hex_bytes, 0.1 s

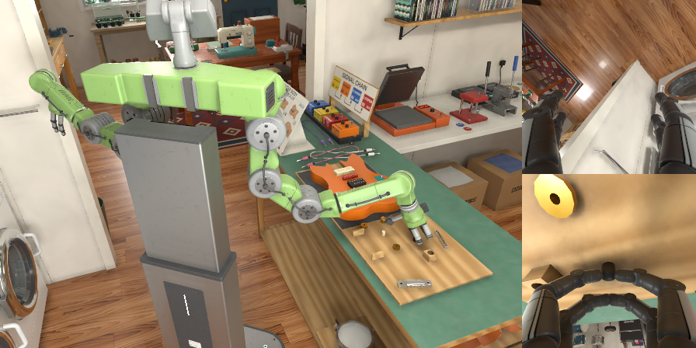R 515 938 1064, 42 91 3, -6 0 100, 14, tips 19 -15 130, 18 15 130, -18 6 130, -18 -6 130. L -858 661 1596, -6 84 54, -47 45 -76, 126, tips 18 74 147, 18 -74 147, -18 -74 147, -18 74 147. Base. Camera 966, -3 52 85, 100 5 0

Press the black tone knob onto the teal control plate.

800800800800800800FF88008008008007E17FC8007ED7F88008147F8800800800800800800000800800800800800800800800800800800800800800800
